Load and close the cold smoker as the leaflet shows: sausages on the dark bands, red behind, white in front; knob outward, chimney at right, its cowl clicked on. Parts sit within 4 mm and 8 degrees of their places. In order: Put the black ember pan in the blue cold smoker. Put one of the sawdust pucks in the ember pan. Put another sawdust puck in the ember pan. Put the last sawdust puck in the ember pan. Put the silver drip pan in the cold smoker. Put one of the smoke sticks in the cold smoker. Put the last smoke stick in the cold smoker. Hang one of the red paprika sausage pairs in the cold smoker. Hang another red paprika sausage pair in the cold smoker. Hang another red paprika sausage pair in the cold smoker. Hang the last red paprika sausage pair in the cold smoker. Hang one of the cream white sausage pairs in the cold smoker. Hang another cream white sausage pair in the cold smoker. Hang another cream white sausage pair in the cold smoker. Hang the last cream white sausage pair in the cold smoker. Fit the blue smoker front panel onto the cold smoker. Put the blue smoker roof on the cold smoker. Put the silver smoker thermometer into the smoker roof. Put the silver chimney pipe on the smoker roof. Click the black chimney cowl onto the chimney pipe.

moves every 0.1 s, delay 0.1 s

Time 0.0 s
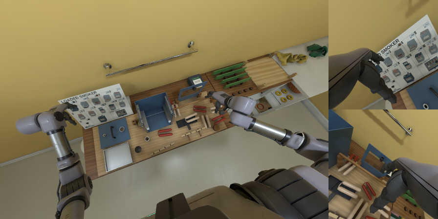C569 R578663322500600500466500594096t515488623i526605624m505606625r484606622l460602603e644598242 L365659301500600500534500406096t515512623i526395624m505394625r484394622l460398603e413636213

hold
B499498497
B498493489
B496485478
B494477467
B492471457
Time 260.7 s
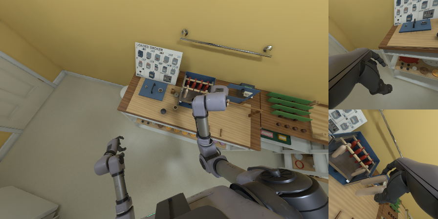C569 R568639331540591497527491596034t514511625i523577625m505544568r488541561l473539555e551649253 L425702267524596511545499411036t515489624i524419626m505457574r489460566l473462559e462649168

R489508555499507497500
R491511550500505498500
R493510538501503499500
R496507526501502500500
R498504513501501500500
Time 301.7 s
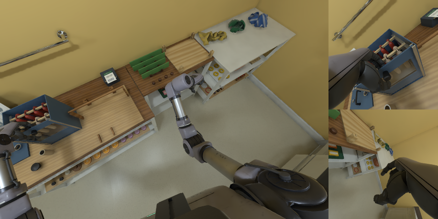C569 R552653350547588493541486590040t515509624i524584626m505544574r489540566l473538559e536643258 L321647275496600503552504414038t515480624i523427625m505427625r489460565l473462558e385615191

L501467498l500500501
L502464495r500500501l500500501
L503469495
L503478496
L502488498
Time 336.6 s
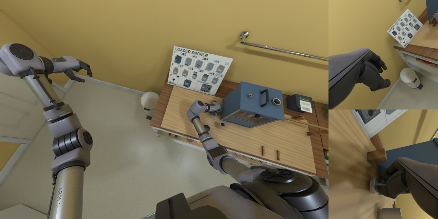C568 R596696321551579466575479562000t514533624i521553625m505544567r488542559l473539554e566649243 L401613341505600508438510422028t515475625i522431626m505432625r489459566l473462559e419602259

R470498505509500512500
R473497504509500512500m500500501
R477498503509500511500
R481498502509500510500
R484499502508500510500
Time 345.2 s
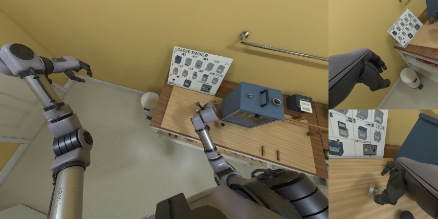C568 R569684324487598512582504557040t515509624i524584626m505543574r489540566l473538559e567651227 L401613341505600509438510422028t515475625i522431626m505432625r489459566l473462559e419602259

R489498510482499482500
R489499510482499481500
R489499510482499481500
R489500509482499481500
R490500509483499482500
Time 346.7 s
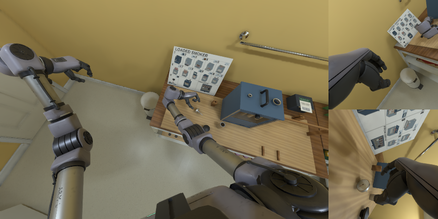C568 R559682333560557444574487566040t515509624i524584626m505543574r489540566l473538559e536634271 L401613341505600508438510422028t515475625i522431626m505432625r489459566l473462559e419602259

hold
hold
hold
hold
R504511496
R508522492500499500500
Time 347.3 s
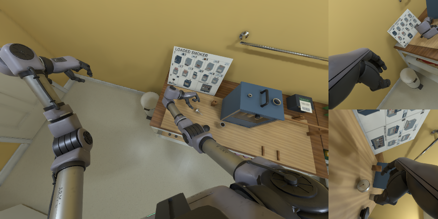C568 R559684333559557444574487566040t515509624i524584626m505543574r489540566l473538559e536634271 L401613341505600509438510422028t515475625i522431626m505432625r489459566l473462559e419602259

R510526490
R509526490t500503500i500498500
R508524492501499501500t500506500i499495500
R507519493
R504511496i500496500
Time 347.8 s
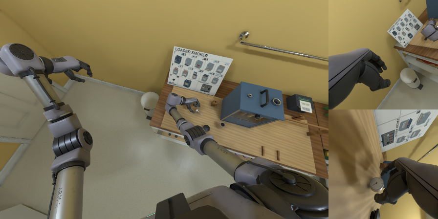C568 R564697328560558445573488567033t515514624i523580626m505543574r489540566l473538559e539637268 L401613341505600508438510422028t515475625i522431626m505432625r489459566l473462559e419602259

R501504499500500500500t501514499i499486498m500500498r500500498l500500498
Rt500500501i500499500m500500501r500500501l500499500
Rt500497500m500500501r500500501
Rt500495500i500505500m500500501l500500501
Ri500502500
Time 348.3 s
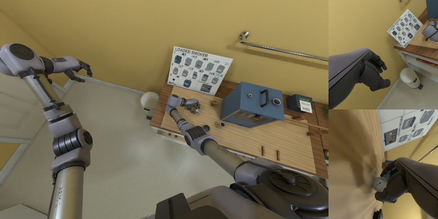C568 R564698328560558445573488567030t515515624i523578625m505543575r489540566l473537559e539637268 L401613341505600508438510422028t515475625i522431626m505432625r489459566l473462559e419602259

Rt500499500
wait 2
Rt500504500i500497500
Rt500505500i499495500
Rt500505500
Rt500504500i499495500
Rt500504500i500498500
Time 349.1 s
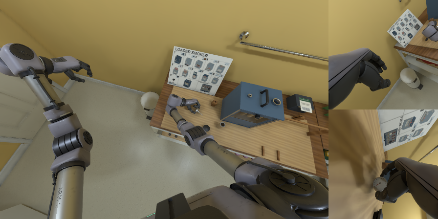C568 R564698328560558445573488567025t515519624i523574626m505543575r489540566l473538559e539637268 L401613341505600508438510422028t515475625i522431626m505432625r489459566l473462559e419602259

Rt501502500i500497500
Rt501508498i499491498m500500497r500500498l500500498
Rt501514497i499485496r500500497
Rt501515497i499485496m500500497r500500497l500500497
Rt502516497i499485497m500500497r500500497
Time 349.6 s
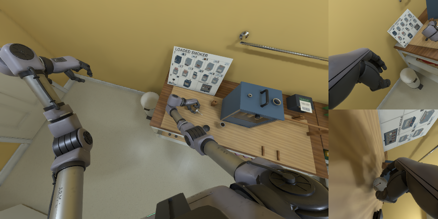C568 R564698328560558445573488567023t514520624i523572625m505543571r489540563l473538557e539637268 L401613341505600508438510422028t515475625i522431626m505432625r489459566l473462559e419602259

R500497500m500500497r500500497l500500498
R500492500m500500497r500500497l500500498
R499487500m500500497r500500497l500500498
R500484500
R500477502i499485496m500500497r500501497l500501498
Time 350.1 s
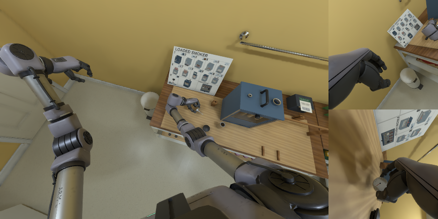C568 R564693328560558445573488567023t514520624i523572626m505544567r489540559l473538554e540638266 L401613341505600508438510422028t515475625i522431626m505432625r489459566l473462559e419602259

R500468505
R500464508503501501500
R501467511508502505500m500501498r500501499l500501498
R502469515512503509500
R502465522516503512500
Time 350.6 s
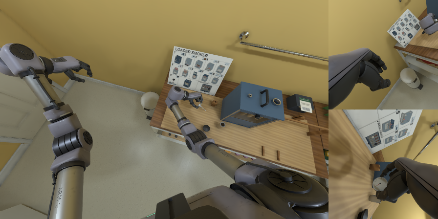C568 R564676333554568450576486564023t514520624i523572625m505544563r488542556l472539551e541640264 L401613341505600508438510422028t515475625i522431626m505432625r489459566l473462559e419602259

R502461527519504513500r500501499l500501500
R502459528520505514500
R502459528519505514500
R502459528519504513500
R502459528520504513500
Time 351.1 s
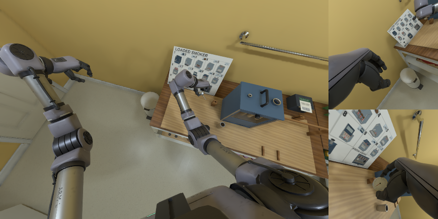C568 R564656348530592476584486552023t514520624i523572625m505545563r488543555l472540551e545637271 L401613341505599508438510422028t515475625i522431626m505432625r489459566l473462559e419602259

R502461527519504514500
R503460527519504514500
R502460528520504514500
R502461527520505514500
R502462527519505514500t504516497
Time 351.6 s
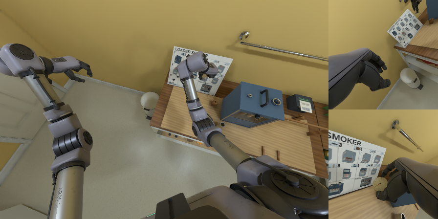C568 R564635364504599510591492541023t514520624i523572625m505545563r488543555l472540551e550631280 L401613341505599508438510422028t515475625i522431626m505432625r489459566l473462559e419602259

R502462527519504513500
R502463527520504513500
R502464526519504513500
R502467524517504513500
R501472520515503511500
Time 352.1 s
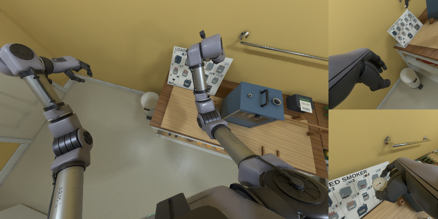C568 R564617378485590540594501533023t515520624i523572625m505545563r488543555l472540551e554626287 L401613341505600508438510422028t515475625i522431626m505432625r489459566l473462559e419602259

R501480514511502507500
R500489508506501504500
R500495504503501502500
hold
hold
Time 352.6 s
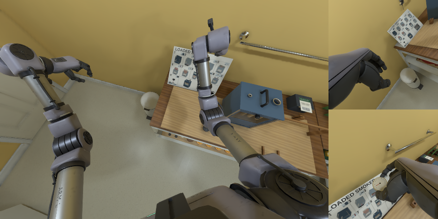C568 R564609384478582553595506530023t515520624i523572625m505545563r488543555l472540551e556623290 L401613341505600508438510422028t515475625i522431626m505432625r489459566l473462559e419602259

hold
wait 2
B492498495
B480495487
B465491478
B453488470
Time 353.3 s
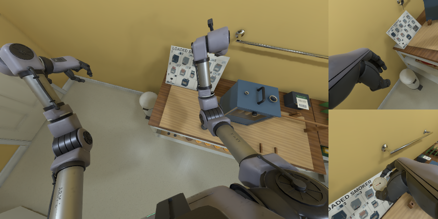C568 R569610380478582553595506530023t515520624i523572625m505545563r488543555l472540551e560624286 L405614338505600508437510423028t515475625i522431626m505432625r489459566l473462559e423602256

B446487465
R501500499 B442487462
B441487462
B446487465
B454489469
